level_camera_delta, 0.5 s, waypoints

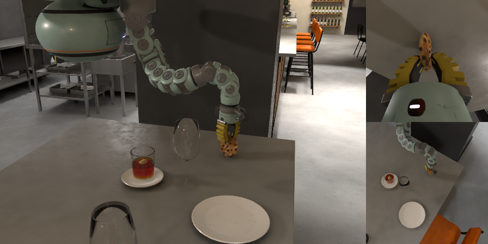R 160 491 1142, -1 100 0, -77 -1 -63, 19. Camera 565, 0 35 93, 100 0 0

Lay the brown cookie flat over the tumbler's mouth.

R497503498500500500489
